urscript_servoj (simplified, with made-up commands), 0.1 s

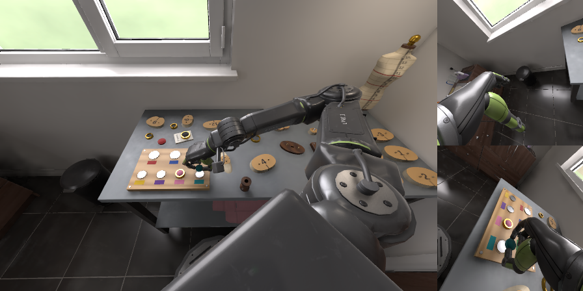R joints 83 66 -99 136 -122 49 -146, 360 -150 50, 0 0 -100, 70 71 0, 13, tips 17 27 107, 18 66 107, 7 45 63, -10 43 56, -22 42 51. L joints 115 76 -70 99 88 -98 22, 423 418 361, 0 0 -100, -100 0 0, 96, tips 15 12 123, 21 -106 124, 4 -106 125, -13 -107 122, -28 -104 102. Torso joints 315. Base. Head -35 49. Camera 84 -44 520, 53 -37 -76, -57 -82 0
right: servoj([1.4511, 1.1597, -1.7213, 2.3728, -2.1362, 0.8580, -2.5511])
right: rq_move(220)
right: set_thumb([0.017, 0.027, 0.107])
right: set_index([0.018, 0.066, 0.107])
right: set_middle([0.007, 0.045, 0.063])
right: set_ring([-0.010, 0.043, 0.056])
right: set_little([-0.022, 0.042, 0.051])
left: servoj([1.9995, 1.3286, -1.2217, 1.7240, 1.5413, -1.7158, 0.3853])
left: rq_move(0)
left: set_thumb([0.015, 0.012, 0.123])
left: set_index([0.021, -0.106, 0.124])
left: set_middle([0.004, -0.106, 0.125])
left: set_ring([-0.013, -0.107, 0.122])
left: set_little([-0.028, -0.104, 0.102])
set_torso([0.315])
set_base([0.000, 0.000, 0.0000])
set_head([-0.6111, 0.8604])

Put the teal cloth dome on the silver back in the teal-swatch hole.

right: servoj([1.4496, 1.1574, -1.7214, 2.3731, -2.1305, 0.8552, -2.5548])
right: rq_move(255)
right: set_thumb([0.017, 0.031, 0.105])
right: set_index([0.019, 0.061, 0.106])
right: set_ring([-0.011, 0.043, 0.055])
set_base([0.000, 0.000, 0.0001])
